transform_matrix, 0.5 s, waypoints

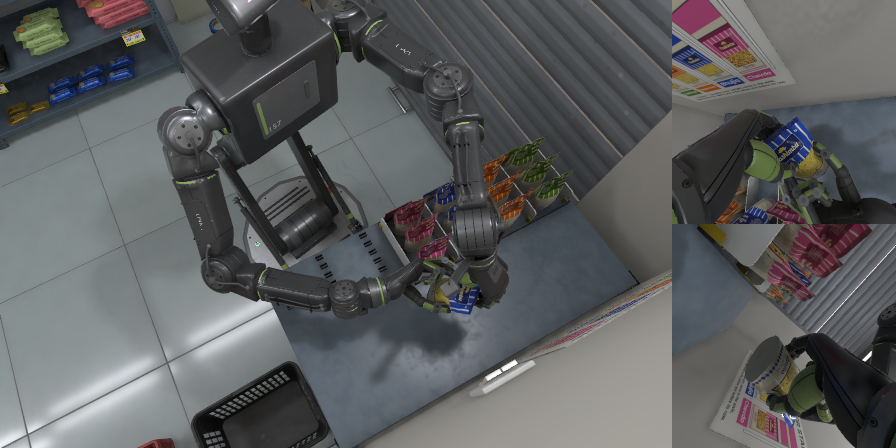R 619 13 188, 89 45 3, -45 89 -4, 60, tips 15 10 124, 24 84 125, 6 85 125, -10 40 65, -21 39 58. L 637 24 231, -25 -14 -96, -91 -30 29, 40, tips 16 -24 126, 22 -78 127, 3 -79 127, -13 -85 121, -28 -88 109. Base. Camera 686 -301 1170, -32 21 -92, 64 77 -4
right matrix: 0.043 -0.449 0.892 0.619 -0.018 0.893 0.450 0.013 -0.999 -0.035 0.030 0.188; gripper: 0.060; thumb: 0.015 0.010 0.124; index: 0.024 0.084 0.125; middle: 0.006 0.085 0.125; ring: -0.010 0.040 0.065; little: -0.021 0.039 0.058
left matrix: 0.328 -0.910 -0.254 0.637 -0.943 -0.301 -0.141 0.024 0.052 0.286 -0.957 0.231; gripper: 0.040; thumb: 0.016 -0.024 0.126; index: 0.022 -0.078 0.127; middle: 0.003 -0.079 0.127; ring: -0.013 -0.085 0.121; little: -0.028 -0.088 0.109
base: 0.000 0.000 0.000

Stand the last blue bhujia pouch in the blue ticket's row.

right matrix: 0.043 -0.449 0.892 0.619 -0.018 0.893 0.450 0.013 -0.999 -0.036 0.030 0.188; gripper: 0.058; thumb: 0.015 0.011 0.124
left matrix: 0.328 -0.910 -0.254 0.637 -0.943 -0.300 -0.141 0.024 0.051 0.286 -0.957 0.231; gripper: 0.007; thumb: 0.018 -0.040 0.124; index: 0.022 -0.063 0.127; middle: 0.004 -0.060 0.126
